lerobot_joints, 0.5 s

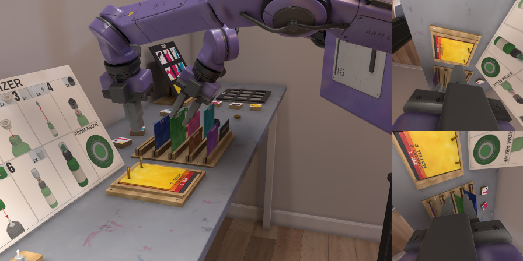R joints 109 44 66 123 -83 -98 47, 490 -164 1002, 45 -20 -87, 79 -37 49, 27. L joints 109 -3 52 48 -6 -88 125, 594 -35 1028, -13 -27 -96, 91 -42 0, 0. Torso joints 790. Base. Camera 553 752 1273, -11 -94 -32, -99 11 -1
{"right_j1.pos": 109.5, "right_j2.pos": 43.8, "right_j3.pos": 66.5, "right_j4.pos": 123.4, "right_j5.pos": -83.0, "right_j6.pos": -97.7, "right_j7.pos": 46.9, "right_grip.pos": 29, "left_j1.pos": 109.0, "left_j2.pos": -2.6, "left_j3.pos": 51.8, "left_j4.pos": 47.5, "left_j5.pos": -5.6, "left_j6.pos": -88.0, "left_j7.pos": 125.1, "left_grip.pos": 0, "t1.pos": 790.4, "forward.pos": 0.0, "left.pos": 0.0, "turn_left.pos": 0.0}

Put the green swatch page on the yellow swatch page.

{"right_j1.pos": 110.4, "right_j2.pos": 56.8, "right_j3.pos": 70.9, "right_j4.pos": 110.9, "right_j5.pos": -54.4, "right_j6.pos": -100.3, "right_j7.pos": 18.2, "right_grip.pos": 29, "left_j1.pos": 108.9, "left_j2.pos": -2.6, "left_j3.pos": 51.8, "left_j4.pos": 47.5, "left_j5.pos": -5.6, "left_j6.pos": -88.0, "left_j7.pos": 125.1, "left_grip.pos": 0, "t1.pos": 790.7, "forward.pos": 0.0, "left.pos": 0.0, "turn_left.pos": 0.0}
